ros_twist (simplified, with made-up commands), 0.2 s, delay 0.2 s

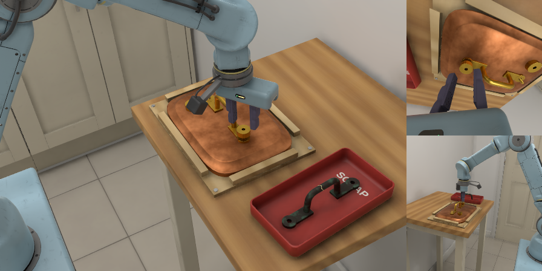R 545 -78 75, 0 -1 -100, -53 85 0, 33. Camera 198 -744 709, 29 69 -67, 89 -45 -8

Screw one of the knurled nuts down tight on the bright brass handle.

twist: {linear: {x: -0.010, y: -0.033, z: -0.001}, angular: {x: 0.03, y: -0.01, z: 1.98}}
gripper: {position: 0.033}
